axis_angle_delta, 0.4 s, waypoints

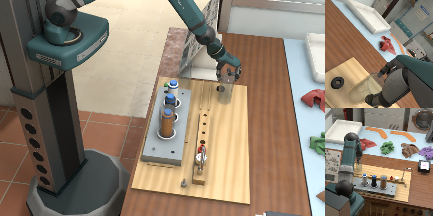R 635 278 132, 0 0 -100, 91 41 0, 33, tips 15 14 125, 16 81 126, 6 44 71. Base. Camera 923 -1009 1096, -31 68 -66, 90 43 3

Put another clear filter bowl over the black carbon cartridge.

position: -0.2 -0.4 3.3; rotation: -0.69 -0.43 -0.58 0.1; gripper: 1.8; thumb: 0.1 1.7 -0.3; index: 0.2 -1.6 -0.2; middle: 0.0 0.0 -0.4
base: 0.0 0.0 0.0
